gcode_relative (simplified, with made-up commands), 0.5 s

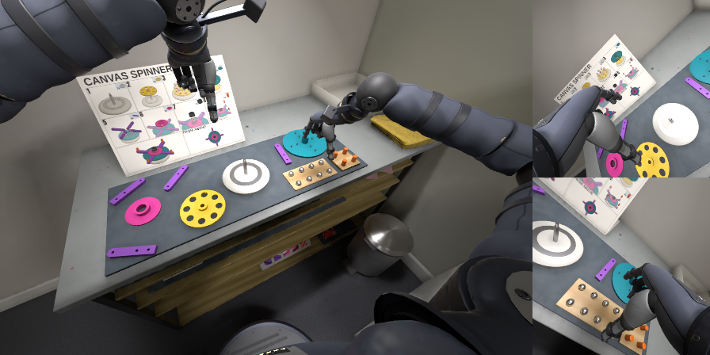R 528 -323 984, 0 0 -100, 98 21 0, 72, tips 15 -12 123, 15 105 124, 6 44 75, -10 40 66, -21 39 60. L 560 -41 1146, 0 0 -100, -100 0 0, 96, tips 15 12 123, 24 -105 124, 6 -106 125, -10 -40 66, -21 -39 59. Base. Camera 125 -26 1358, 64 -22 -74, -32 -95 0

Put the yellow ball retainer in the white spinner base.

T1 G91 G1 X-8.0 Y-29.1 Z-36.4 A0.1 B-0.2 C-17.2 S39.9
T1 M100 (thumb) 0.3 18.2 -4.3
T1 M100 (index) 1.1 -24.8 -17.7
T2 G91 G1 X-25.0 Y36.0 Z-81.2 A0.1 B-0.1 C-2.9 S60.3
T2 M100 (thumb) 0.2 -21.1 0.9
T2 M100 (index) -0.1 22.2 0.8
T2 M100 (middle) -0.1 21.4 0.0
